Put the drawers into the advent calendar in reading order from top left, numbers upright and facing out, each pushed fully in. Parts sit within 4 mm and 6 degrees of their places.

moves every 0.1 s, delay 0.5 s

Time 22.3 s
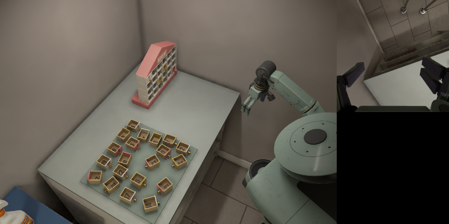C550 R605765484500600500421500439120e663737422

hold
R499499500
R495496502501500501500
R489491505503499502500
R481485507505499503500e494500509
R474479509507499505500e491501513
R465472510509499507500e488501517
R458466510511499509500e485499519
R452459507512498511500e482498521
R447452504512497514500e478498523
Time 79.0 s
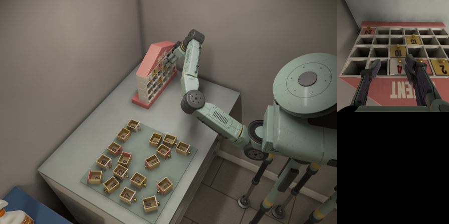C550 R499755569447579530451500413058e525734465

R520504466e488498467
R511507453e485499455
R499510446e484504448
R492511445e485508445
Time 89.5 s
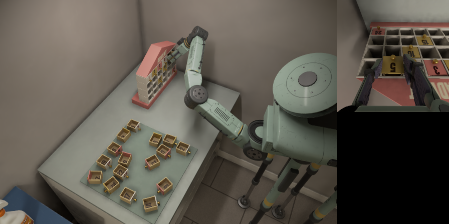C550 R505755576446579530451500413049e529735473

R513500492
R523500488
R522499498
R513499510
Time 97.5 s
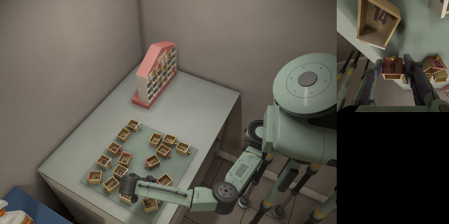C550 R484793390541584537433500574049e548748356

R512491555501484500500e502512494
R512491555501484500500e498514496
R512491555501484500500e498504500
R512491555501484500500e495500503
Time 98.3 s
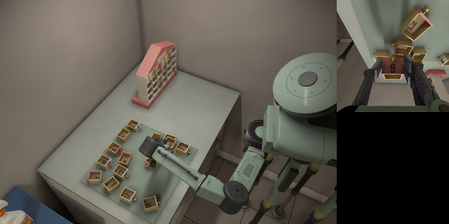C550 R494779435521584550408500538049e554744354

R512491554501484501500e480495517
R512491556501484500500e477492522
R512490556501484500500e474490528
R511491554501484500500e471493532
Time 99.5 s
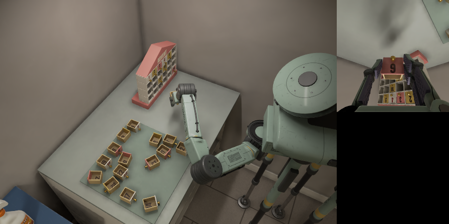C550 R509768500485584552404500473049e530735381

R512492554501484500500e497499573
R512491553500485501500e506493570
R512491553500485501500e512495571
R512491552501484501500e518497569
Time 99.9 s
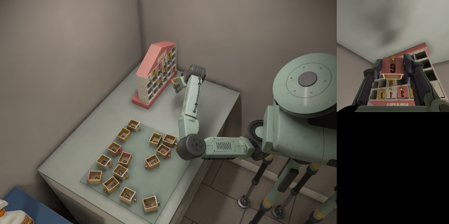C550 R514764523473584547413500451049e518736408

R512492554501484501500e525494567
R509492553500485501500e532491563
R505492550500487501500e534494555
R497495543501492501500e530497543
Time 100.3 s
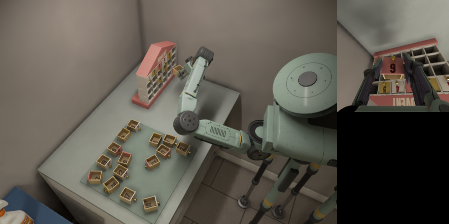C550 R520760546464584540426500432049e517736439

R491497532501496501500
R492498517501498500500
R496500506
hold
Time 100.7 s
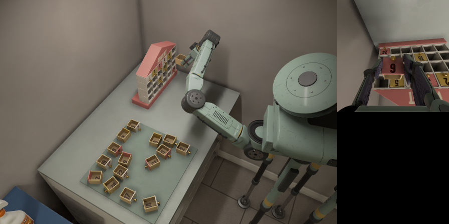C550 R525757569455584530444500417049e527733468

hold
hold
hold
R493500503
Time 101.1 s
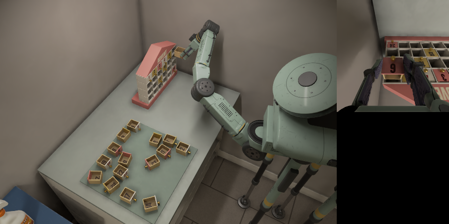C550 R523755583452584526452500412049e538733483

R487500506
R483501509
R482501510
R481501510
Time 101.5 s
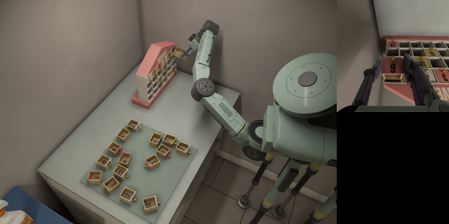C550 R523755583452584526452500413049e537733482

R483501510
R489501506
R496500502
hold
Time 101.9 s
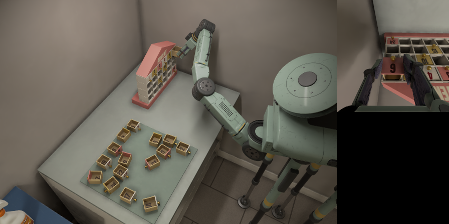C550 R517755586453584526452500413049e539734485

hold
R501500500500500500510
R500500500500500500509
R500500500
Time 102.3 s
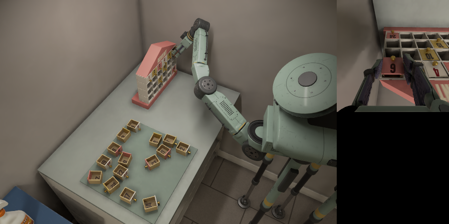C550 R512756589452584526452500413049e541735488

hold
R503500499
R513500493e494495490
R523500489501500500500
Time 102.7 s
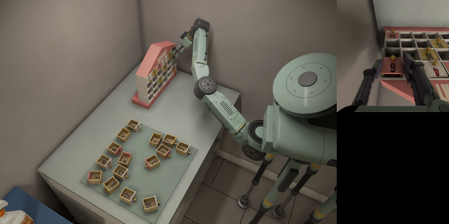C550 R512756589452584526451500413056e541735488

R521498497504500498500
R513496509506500496500
R497498515504500497500
R485499514
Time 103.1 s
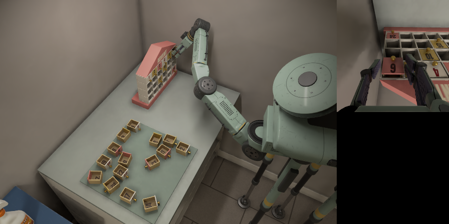C550 R514756588452584527451500413058e540735486

R481500511
R485500509
R491500505
hold
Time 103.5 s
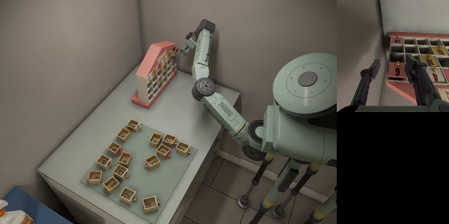C550 R519755590455583532452507413058e539735486

hold
hold
R510501492500500500506
R520502481e482495478
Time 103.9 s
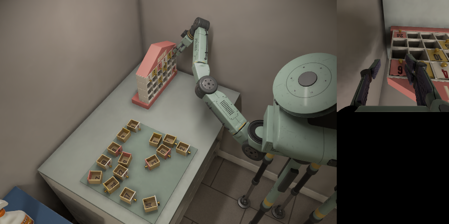C550 R513755593456584532451507413058e543736490

R522505466
R516509454
R506513447498499498500
R498514445e471503453
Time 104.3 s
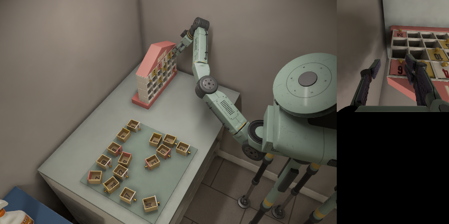C550 R513755593455584532452507413058e543736490

R495515444498499498500e474503451
R494515444497498498500e478504452
R494514445e482506454
R495515445497499498500e484508453
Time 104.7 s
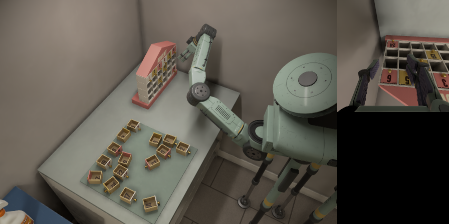C550 R521757578455583532451507413064e532735477

R495515443497499498500e486510451
R494514444498498498500e489512451
R494515445498498498500e493512451
R494515445497499498500e496512450
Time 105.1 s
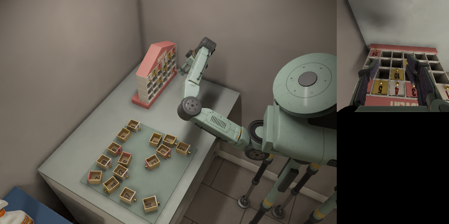C550 R519763555456585529453506412064e520737457

R495515445497499499500e499512450
R495515445497498499500e502512447
R494515444e511502442
R494515444498499498500e516502441
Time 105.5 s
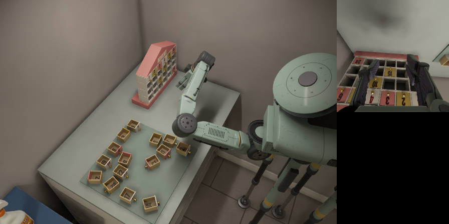C550 R516770532457586527455506411064e514741436

R495514444498499498500e517511443
R495515445497498498500e517518447
R494515445e521522449
R495514446498499498500e525524451
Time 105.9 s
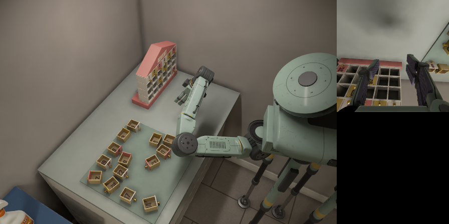C550 R514776509458587524456504410064e513746414

R495515445498499498500e530525452
R495515446497498498500e532525454
R495512453e531522463
R496509464e526517474
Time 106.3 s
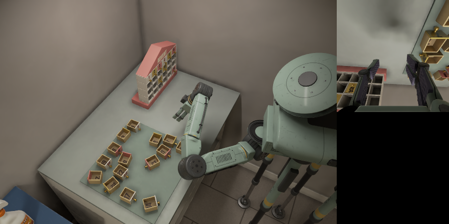C550 R511783483459589521458502409064e522753384

R498506480e516509485
hold
R500500500
R500499500
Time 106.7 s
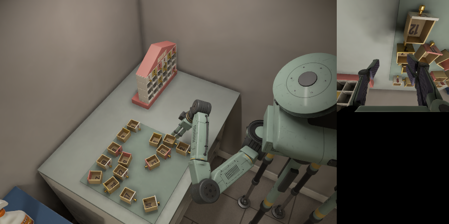C550 R509788461461590518460501409064e536764364

R500500498499500499500
R502502492498501497500
R504504485497502494500e513493489
R507506476496503490500e521486485
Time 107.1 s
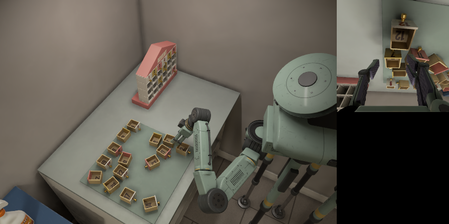C550 R508790455461590518460501408064e540767360

R509508471494503488500e519493486
R509514472494503488500e517498488
R506520479496503491500e518494489
R503523488497502495500e514496490
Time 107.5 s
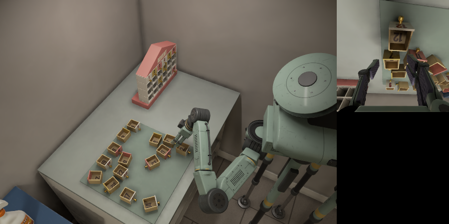C550 R509790453464592516459500409064e540766360

R502522497e505503496
R503515505
R505505510
R507500513
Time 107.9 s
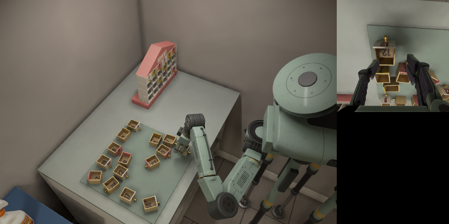C550 R512795442479597511455500411064e548764354

R506499513
R504500508
R501497502
R500482499
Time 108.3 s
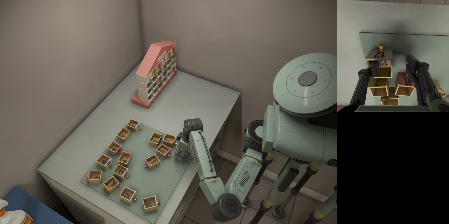C550 R514803442482598509454500411064e550763352

R498467499501500500500
R495472505502499504500e499486502
R491487512504497507500e498492502
R488494518505497510500
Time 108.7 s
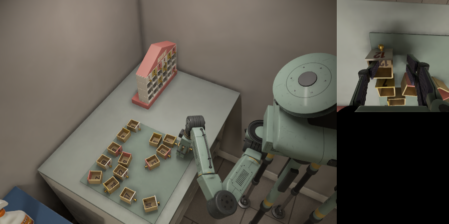C550 R516803446482598509454500411064e547762355

R487494520506496512500
R488494517505497511500
R491496512504498508500
R495498506502499505500
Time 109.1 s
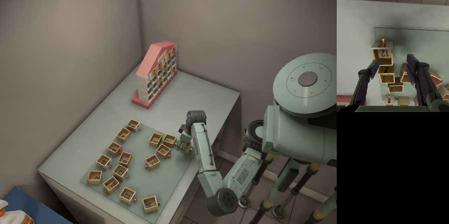C550 R514792447478597511455500411064e547758355

R498499502501499502500
hold
R500500500
R500503500
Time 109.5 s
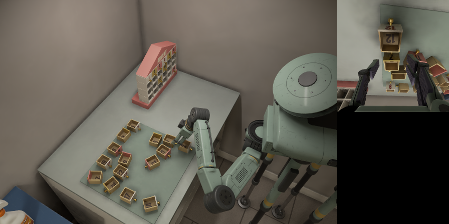C550 R509790455463591517459500409064e544756358

R499515501
R497527501
R496533502e500514497
R496529502
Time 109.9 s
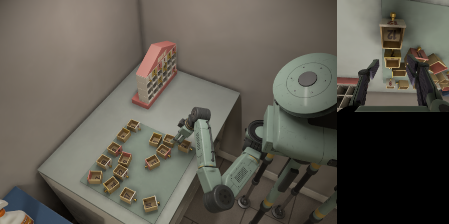C550 R508790455461590517460500408064e544756358

R498517501
R500506500
hold
hold
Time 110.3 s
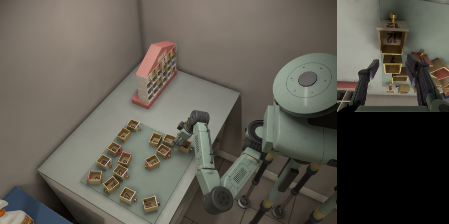C550 R507798456461591517460500408064e544760358

R500500500500500500476
hold
hold
hold
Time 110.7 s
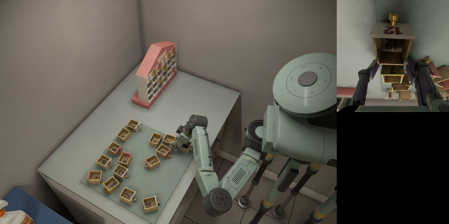C550 R507804456461590517460500408064e544763357

hold
hold
hold
hold
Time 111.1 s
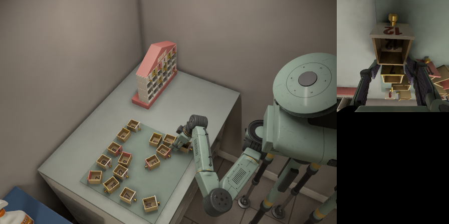C550 R507804456461590517460500408051e544763357

R500497500
R500486500
R499472502
R498461510
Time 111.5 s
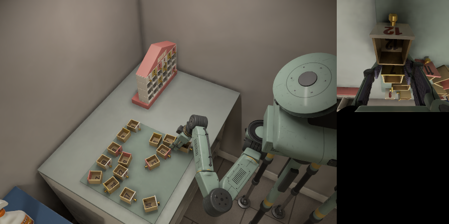C550 R507804456461590517460500408049e544763357

R495456520500501500500e483470520
R491464534500502500500e475469530
R488474545500502500500e469472540
R488482550500502500500e468478546
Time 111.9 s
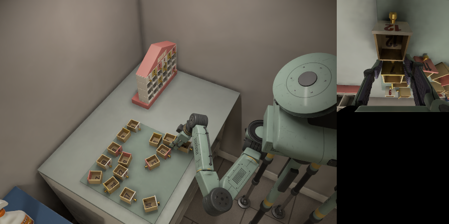C550 R507798456461590517460500408049e543760358

R487483552500503501500e472479547
R487483552501503501500
R487484552501503501500
R487484552501503501500
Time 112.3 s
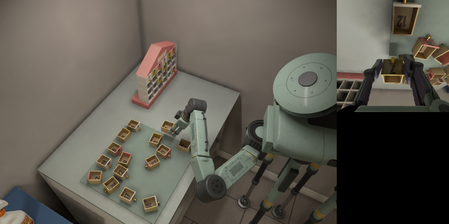C550 R504784466462591518459500409049e537751366

R486484551e486487548
R485485550501502501500e490488547
R484487548501502501500e488499548
R484492539501502501500e488511541
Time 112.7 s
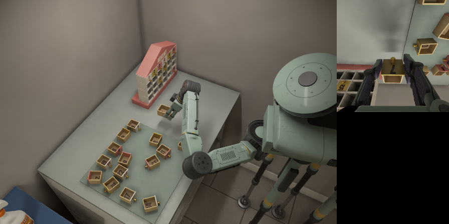C550 R499776488462591519455500411049e525741386

R484497530
R489500516
R496500505
R500500500500500500500
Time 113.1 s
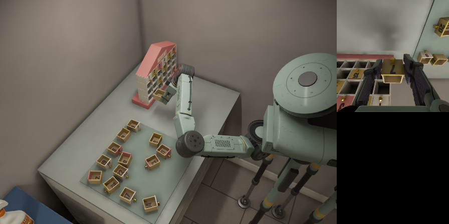C550 R493770510463591520452500412049e518736407

hold
hold
R493501503
R487501507
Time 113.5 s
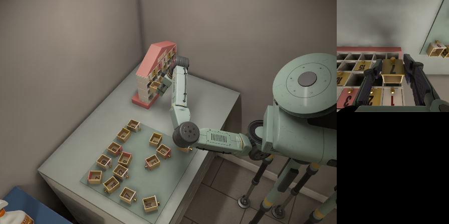C550 R488768521463590521451500413049e515739421

R483501509
R481501510
R480501510
R482502510
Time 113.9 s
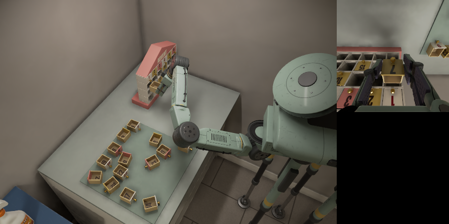C550 R487768521463591521451500413049e515739422

R489501507
hold
R499500500
hold
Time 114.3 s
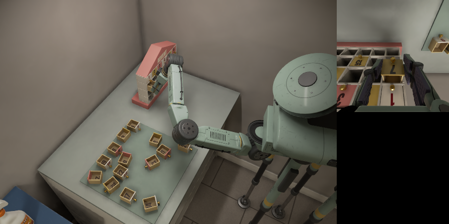C550 R480769525463591520451500413049e514740426

hold
hold
R500499500500500500510
R500499500500500500509
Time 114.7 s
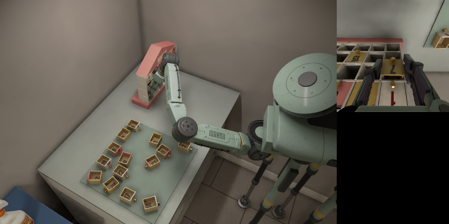C550 R477769527463591521451500413049e514741430

hold
hold
hold
hold
R507500496e501496493
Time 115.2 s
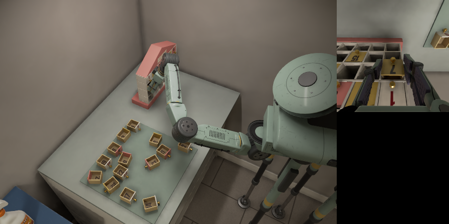C550 R476769527463591521451500413050e514741429

R520500489e502495484
R524500491
R518500503
R504500514
R491500516
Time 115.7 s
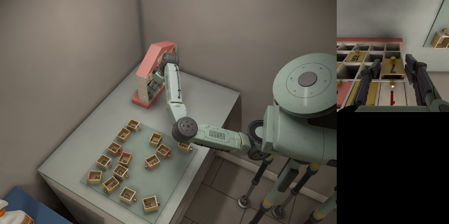C550 R477769527463591521451500413058e514741429

R483500513
R482500511
R487500507
R494500503
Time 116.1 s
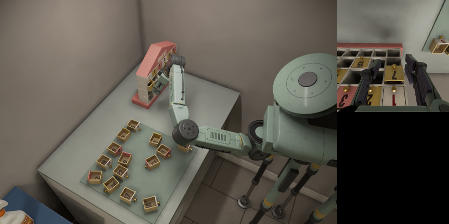C550 R485769526463590521451500413058e515739428

hold
hold
R510500492501501501506e500497487
R518501481e500497474
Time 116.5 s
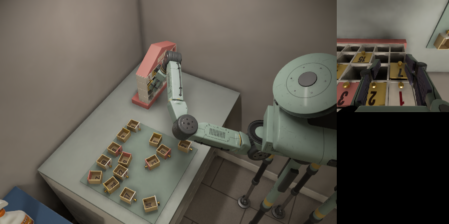C550 R479769531463591520451500413058e514740433

R512504466e500501463
R498509454e500508456
R484512451e502511453
R476512452
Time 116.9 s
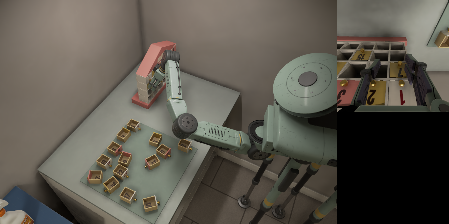C550 R478769531463591521451500413058e514740432

R472512453
R472512453e506514464
R472511454e508512466
R472511454499501500500e509513467
